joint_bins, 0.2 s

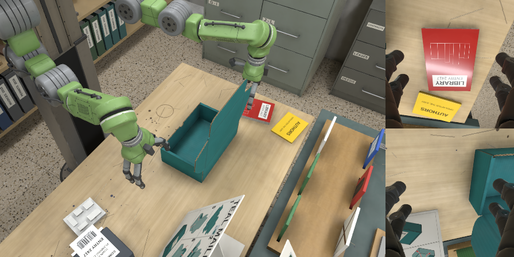R joints 12 -11 87 40 72 -145 -38, 531 -233 143, 11 21 -97, 0 98 21, 114, tips 18 -65 147, 18 65 147, -18 65 147, -18 -65 147. L joints 5 26 52 25 46 -128 -39, 634 243 86, 0 0 -100, -18 98 0, 120, tips 19 68 147, 18 -68 147, -18 -68 146, -18 68 146. Torso joints 735. Base. Camera 900 -616 934, -32 55 -77, 85 52 1

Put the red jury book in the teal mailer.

128 129 127 128 128 128 128 231 128 128 128 128 128 128 128 128 128 128 128 128 128 129 127 128 128 128 128 243 128 128 128 128 128 128 128 128 128 128 128 128 128 128 128 128
